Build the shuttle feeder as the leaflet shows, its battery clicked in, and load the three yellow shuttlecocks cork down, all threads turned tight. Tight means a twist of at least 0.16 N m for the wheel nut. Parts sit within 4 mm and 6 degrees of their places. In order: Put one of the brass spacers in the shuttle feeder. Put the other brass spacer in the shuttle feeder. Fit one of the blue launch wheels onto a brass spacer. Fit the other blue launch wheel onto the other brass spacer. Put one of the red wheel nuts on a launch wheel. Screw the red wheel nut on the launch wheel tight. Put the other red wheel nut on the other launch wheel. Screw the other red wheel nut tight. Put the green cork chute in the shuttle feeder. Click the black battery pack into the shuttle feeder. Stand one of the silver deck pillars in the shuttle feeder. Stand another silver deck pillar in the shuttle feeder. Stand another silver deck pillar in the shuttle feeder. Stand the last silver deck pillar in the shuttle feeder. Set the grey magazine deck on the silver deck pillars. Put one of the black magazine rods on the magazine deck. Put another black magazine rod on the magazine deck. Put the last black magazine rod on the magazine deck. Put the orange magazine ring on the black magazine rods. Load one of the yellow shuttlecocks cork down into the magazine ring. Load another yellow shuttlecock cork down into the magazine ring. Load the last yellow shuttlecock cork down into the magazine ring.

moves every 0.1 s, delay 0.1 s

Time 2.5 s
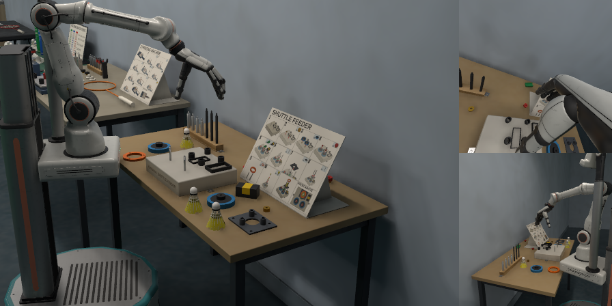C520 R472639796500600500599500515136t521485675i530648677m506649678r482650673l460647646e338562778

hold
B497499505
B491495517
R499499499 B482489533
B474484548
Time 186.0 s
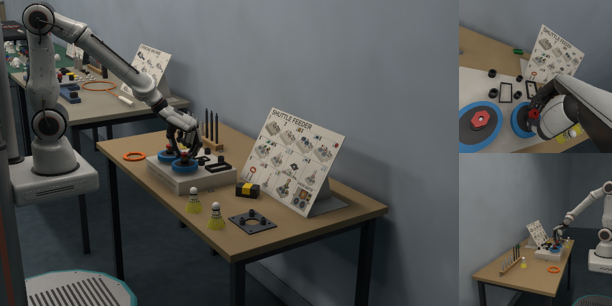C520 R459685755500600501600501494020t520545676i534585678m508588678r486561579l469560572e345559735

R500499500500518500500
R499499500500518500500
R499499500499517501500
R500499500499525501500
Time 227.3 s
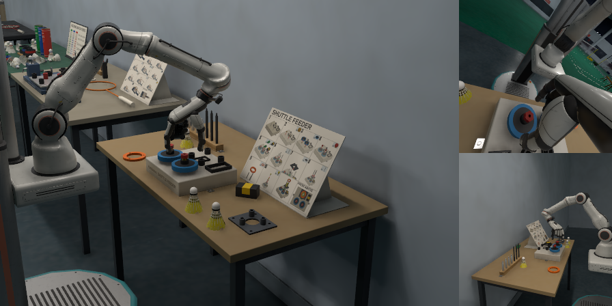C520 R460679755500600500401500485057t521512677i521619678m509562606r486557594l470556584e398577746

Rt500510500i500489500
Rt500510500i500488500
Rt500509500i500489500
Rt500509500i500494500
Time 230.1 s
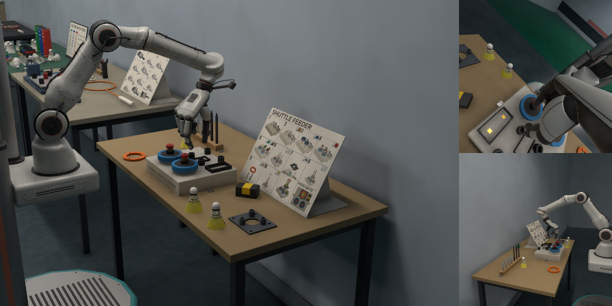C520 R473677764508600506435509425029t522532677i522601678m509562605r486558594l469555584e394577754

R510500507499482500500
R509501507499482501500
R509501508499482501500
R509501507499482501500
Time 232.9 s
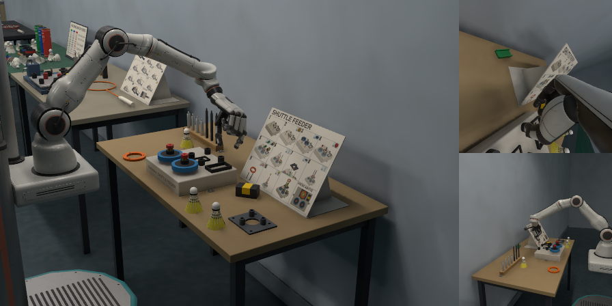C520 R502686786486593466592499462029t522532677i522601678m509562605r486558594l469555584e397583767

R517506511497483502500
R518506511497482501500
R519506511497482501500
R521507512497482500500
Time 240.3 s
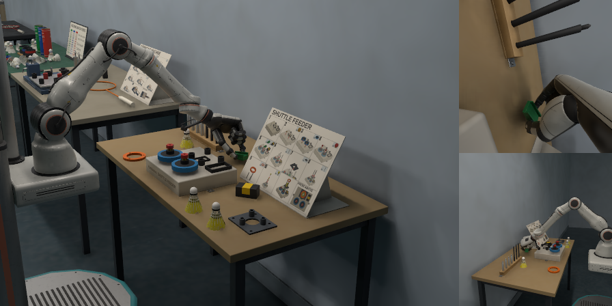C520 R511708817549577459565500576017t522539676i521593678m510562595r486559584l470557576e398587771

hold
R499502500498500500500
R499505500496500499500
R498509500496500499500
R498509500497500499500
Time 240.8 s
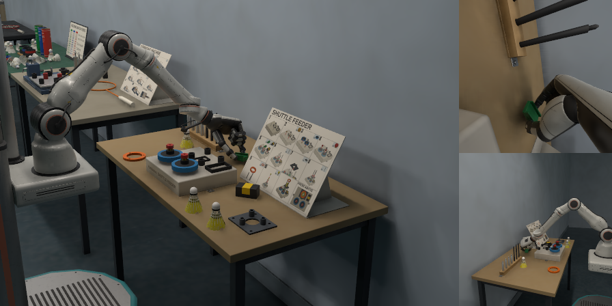C520 R511710817549575455565503576017t522539676i521593678m510562595r486559584l470557576e399588773

R499507499498500499500
R500504499
R500501499500500500500
hold
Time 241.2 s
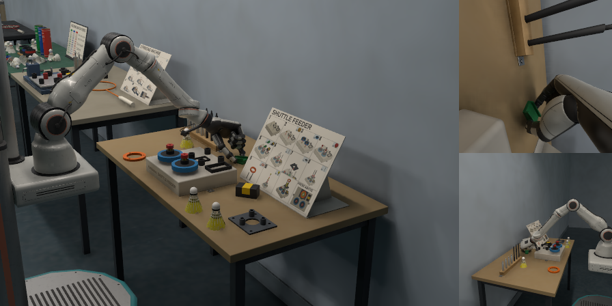C520 R511713817550574454565504576017t522539676i521593678m510562595r486559584l470557576e400590774

hold
Rt500502500i500498500
Rt500501500i499500500
Rt500499500i500501500
Rt500498500i500501500
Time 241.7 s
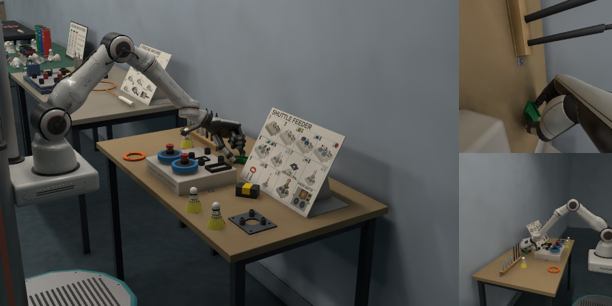C520 R511713817549574454565504576018t522539677i521595678m510563595r486559584l470557576e400590774

Rt500497500i500502500
Rt500497500i500503500
Rt500492500i500509500m500500503r500499503l500499502
Rm499501505r500498506l501498504
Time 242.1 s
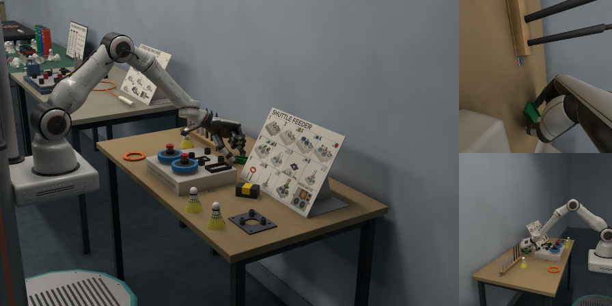C520 R511713817549574454565504576023t521536677i521597678m510563595r486559584l470557576e399590774

Ri500507500m499501505r500498507l501497504
Rt500498500i500504500m500500503r500499506l501499504
Ri500503500m500500503r500500503
Rm500500503r500500502l500500502
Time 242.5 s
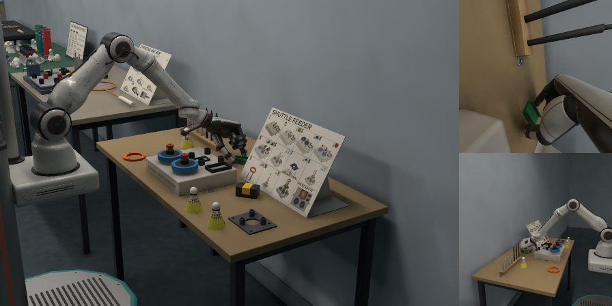C520 R511713817550574454565504576034t521529677i521606678m509563602r486557592l470555582e399590774

Rm500500503l500500502
Rr500500501l500501502
Ri500500501m500499502
Ri500499501
hold
R499498500i501499500m500500501
R497494501
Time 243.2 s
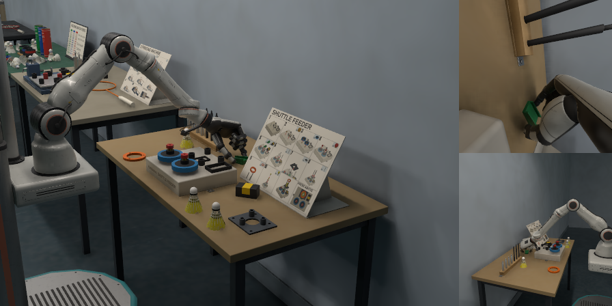C520 R511713817550574454565504576034t521529677i521606679m509562605r486557594l470556585e399590774

R495487503i500498499
R495481504
R495481504
R496484503
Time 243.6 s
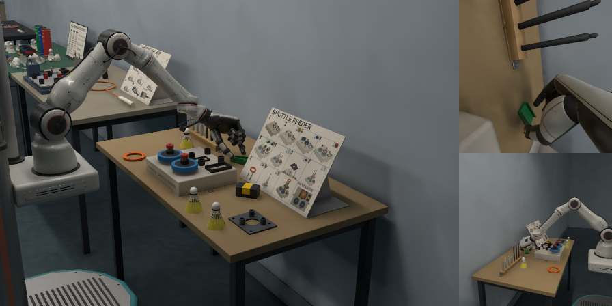C520 R509706819550574454565504576033t521529677i522604678m509562605r486557594l470556585e396586773

R497491501
R499496500
hold
R500499499
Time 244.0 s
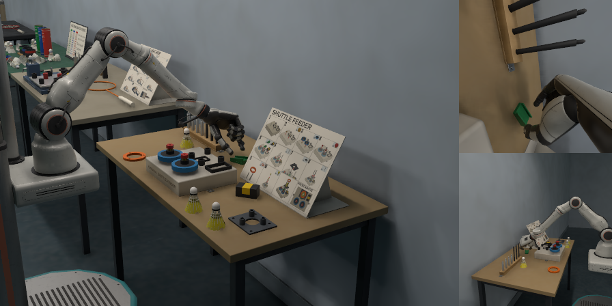C520 R508704820550574454565504576033t521529677i522604678m509562605r486557594l470556585e395585773

hold
Rt500499500i500502501m500500501
Rt500489502i501510502m499501516
Rt500474502i504527502m498514544
Rt500467500i509537499m497554565
Rt500469497i510530497m498581552
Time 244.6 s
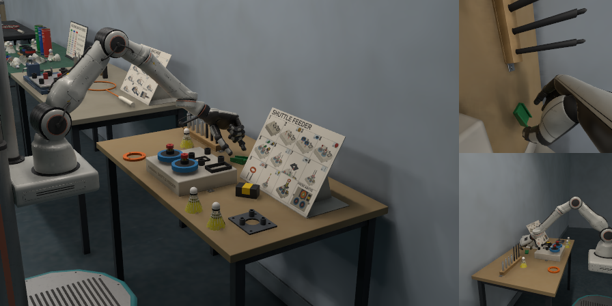C520 R508704819549574454565504576052t521517679i523617680m508563626r486557594l470556585e395585773

Rt500479496i508516497m502569524
Ri504506499m503533503
Rt500496499m503512500
Ri500501500
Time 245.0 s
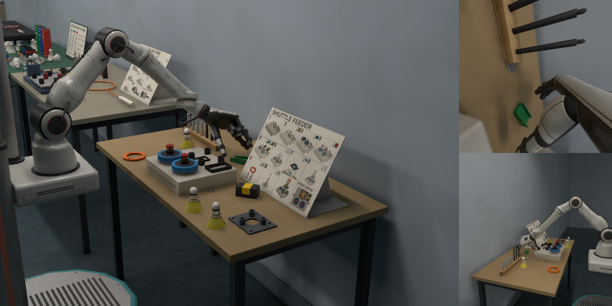C520 R508704820549574454565504576136t521485675i534648677m508645678r486557594l470556585e395585773

Rm500503500
hold
R500497499t500505501i500493501m500495499
R500493499501500502500t500510502i500488501m500490500
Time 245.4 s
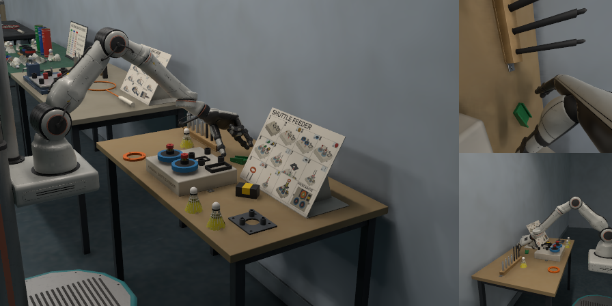C520 R509704819549574454565504576136t521485676i534646678m509648678r486557594l470556585e395585773

R500487498503500504500t500512501i500488500m500488500
R501482498506501505500t500513500i500489499m500487500
R501480498507501507500t500510500i500488500m500488500
R501479498507500507500t500511500i500487500m500488500
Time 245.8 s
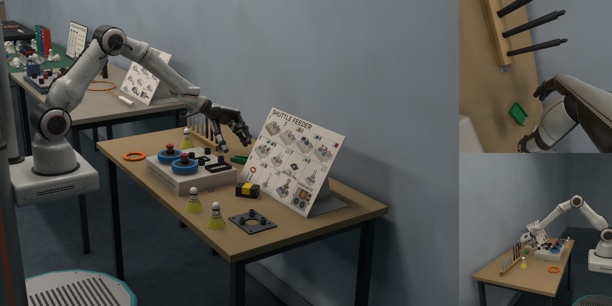C520 R509697819543580459565504576108t521502677i533629678m509631678r486557594l470556585e393582769

R502480497507500507500t500512500i500486500m500488500
R502482498506500506500t500511500i500488500m500488500
R502484497506500506500t500510500i500488500m500488500
R501484497506500506500t500510500i500488500m500488500
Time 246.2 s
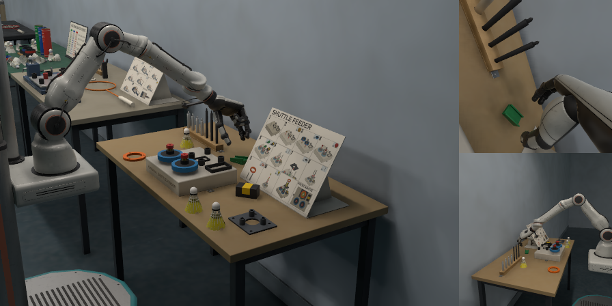C520 R509691819537586465564503576082t521513677i533615678m509618678r486557594l470556585e393579766

R502483496506501507500t500510500i500489500m500488500
R503484496507501507500t500510500i500495500m500490500
R506488494508500508500t500510500i500497500m500495500
R508496491509500509500t500500499m500499500
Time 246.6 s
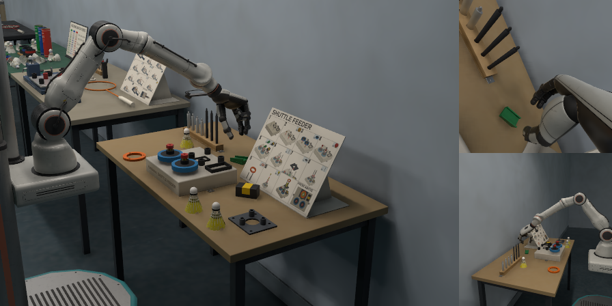C520 R510684818526593475564502576054t521527677i533603678m509603678r486557594l470556585e393578761

R510508489510500511500t500503499i500496499m500497499r500500498l500500498
R511519489512500512500t500502500i500499500m500499500r499500500l501500500
R511527489513500513500t500504500m500499500
R510530490512501512500t500506500i500499500m500498500r500500497l500500498
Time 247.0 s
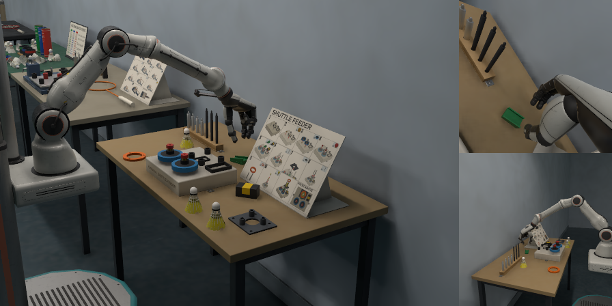C520 R514690815512599488564502577050t522530676i534601678m509601677r486557593l470556584e400582758

R508528492510501509500t500499500i500501500m500501500r500500501l500500501
R504522495506500506500t500499500l500500501
R501513496503500503500
R500505498
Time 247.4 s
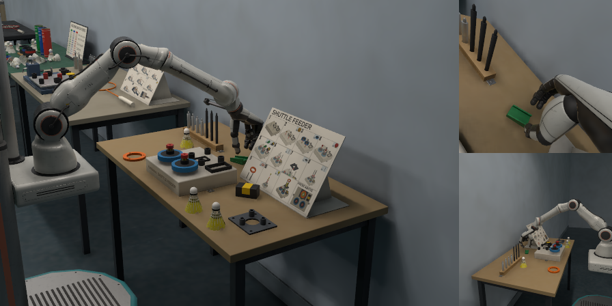C520 R516701813499600499564501577050t521531676i534602678m509602678r486557594l470556585e410592756

hold
hold
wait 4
R499501500
R498505500
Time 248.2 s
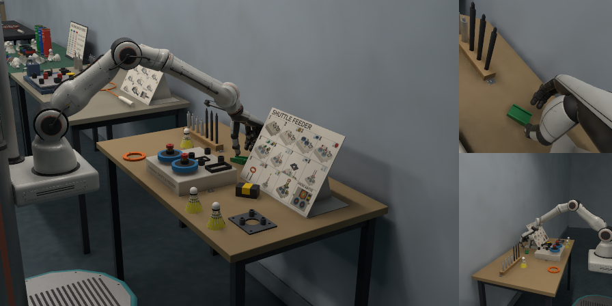C520 R516701813500600500564501577050t521531676i534602678m509603678r486557594l469556585e411592756

R498511500
R498515499501501500500
R498517500
R499516499t500502500i500498500m500498500
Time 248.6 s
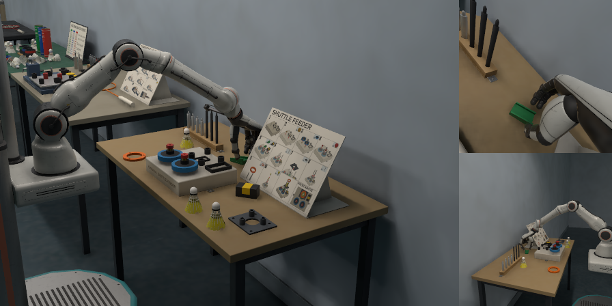C520 R516708813499600500565500576050t521531676i534602678m509603678r486557594l469556585e412594756

R499511500t500508500i500493500m500492500
R499505500t500511500i500489500m500489500
Rt500510500i500490500m500489500
R499500499t500501500i500499500m500499500r500500499l501500499
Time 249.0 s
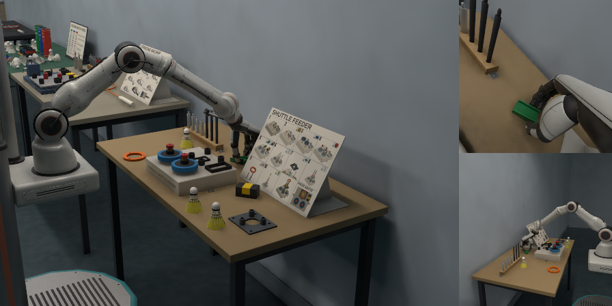C520 R516711813499600501565500576033t521539677i534593678m509593678r486557594l469556585e413595757

Rt501506498i499499499m500499499r500500497l501500497
Rt501512497i499497499m500497498r500500496l501500496
Rt501513497i499495499m499495498r500500496
Ri499493499m499493498r500500496l501501496
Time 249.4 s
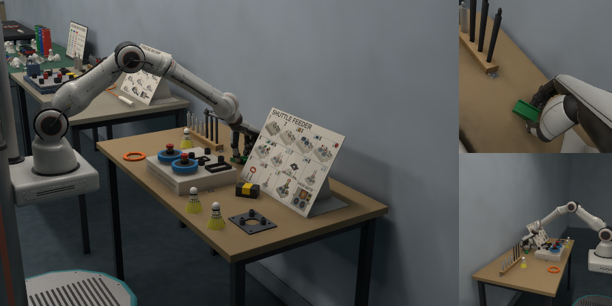C520 R516711813499600500565500576032t522541676i533594678m509594677r486557590l470556581e413595756

Rt501512497r500500496
Ri500492498m500493498r500501496l501501497
Ri500493498r500501496l500501497
R499496499500499500500r500501496l500501497
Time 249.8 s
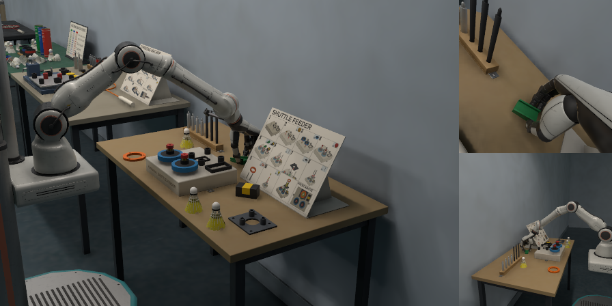C520 R516711813499600501565500576031t522540676i534593678m509593678r486558585l470557577e413595756

R499491499500498500500
R499482499500494500500r500501497l500501497
R497476498500490500500
R495472496500486500500t500513497r500502498l500501498
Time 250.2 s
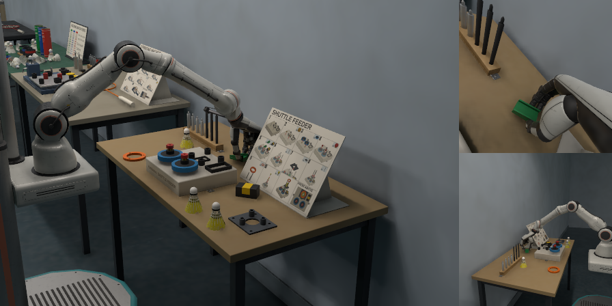C520 R515707813500600500560500580031t522540676i534593678m509593678r486558582l469558574e413594756

R491470494500484500500
R487472491500482501500r499502498
R485475488500482501500
R482478486500482501500
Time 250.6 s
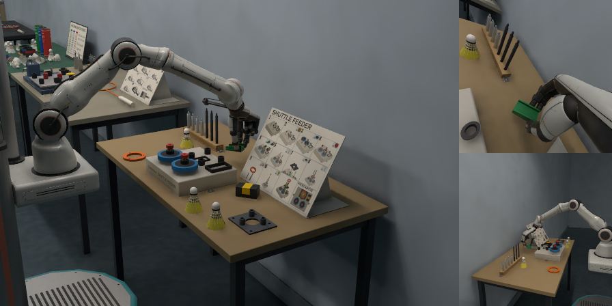C520 R510694809501600500535500594031t521540676i534592678m509593678r486560580l469559573e410590752

R478481484500481501500
R477484483500481502500
R475488483500482502500
R475490482500482502500
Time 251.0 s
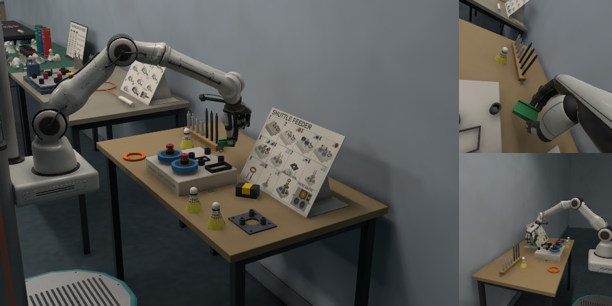C520 R502687803501600500511500599031t521540676i534592678m509593678r486560580l469559572e409588749

R474491481500482502500
R474493481499482502500
R474494481499481502500
R474496481499481502500
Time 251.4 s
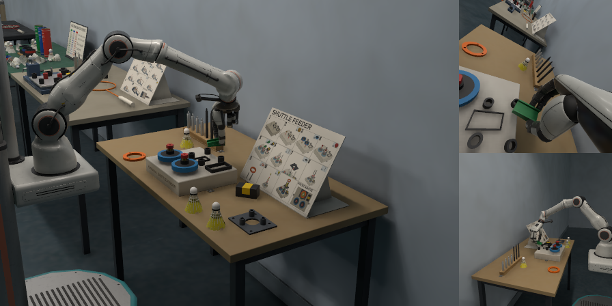C520 R490684794501600500480500598031t521540676i534592678m509593678r486560580l469559572e405584745

R474499482499482502500
R475503482499483502500
R476508483499484503500
R481513487500487502500
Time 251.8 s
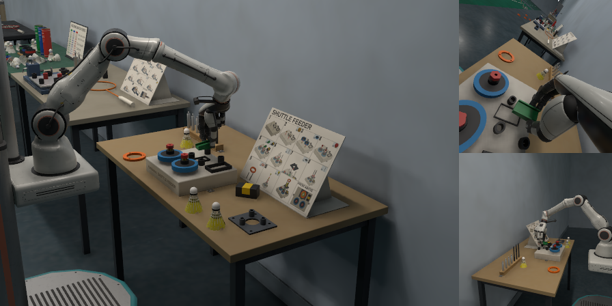C520 R480685786501600500456500590031t521540676i534592678m509593678r486560580l469559572e404582744

R487517491500491502500
R492515495499495502500
R497510498
R499504499
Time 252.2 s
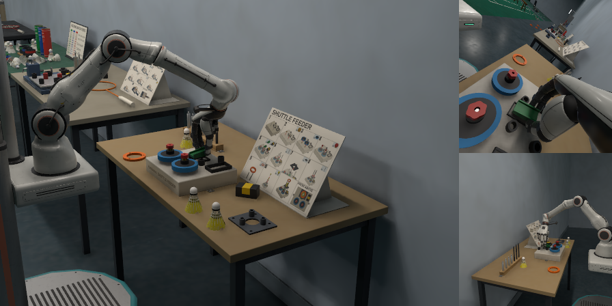C520 R476691784499600500448500586031t521540676i534592678m509593678r486560580l469559572e405583744

R499501499t502513497r500501499
hold
hold
R499499500
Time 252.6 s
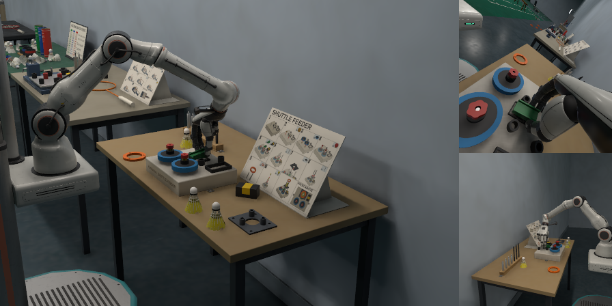C520 R476692784499600500448500586031t522540676i534593678m509593678r486561579l469559572e406584744

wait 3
R499499500499500501500
R500500500497500502500
R501501501495499504500
R500502502494499506500
